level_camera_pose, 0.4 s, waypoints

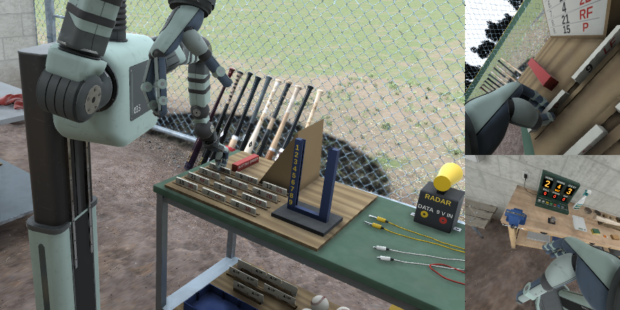R -41 165 628, 44 88 -18, -84 33 -43, 81, tips 13 -10 103, 18 89 104, 3 90 105, -11 90 102. L 2 736 1715, 0 100 0, -60 0 -80, 7, tips 13 -28 105, 18 -47 105, 3 -47 105, -11 -46 103. Base. Camera 766, 2 37 93, 100 -7 0
R490541407544588482416533457081t500500500i500500500m500500500r500500500 L501684679500600500440500420007t500500500i500500500m500500500r500500500 B500500500

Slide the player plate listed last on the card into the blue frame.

R490541407545588482416534457081 L502675677500600500440500420000t501489496i500504498m500503499r500502499
